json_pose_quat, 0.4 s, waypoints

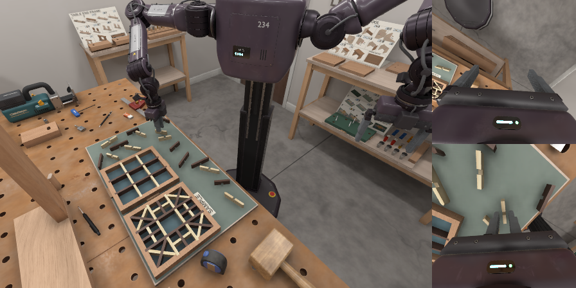R 252 -377 52, 0 0 -100, -99 -13 0, 20. L 329 432 291, 0 0 -100, 0 100 0, 110. Base. Camera 906 192 702, -67 -29 -68, -38 92 -2
{"right": {"position": [0.252, -0.377, 0.052], "rotation": [0.002, -0.752, 0.660, 0.000], "gripper": 0.020}, "left": {"position": [0.329, 0.432, 0.291], "rotation": [0.001, 0.000, -1.000, 0.001], "gripper": 0.110}, "base": [0.000, 0.000, 0.000]}

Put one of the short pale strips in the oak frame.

{"right": {"position": [0.252, -0.377, 0.032], "rotation": [0.002, -0.752, 0.659, 0.001]}}
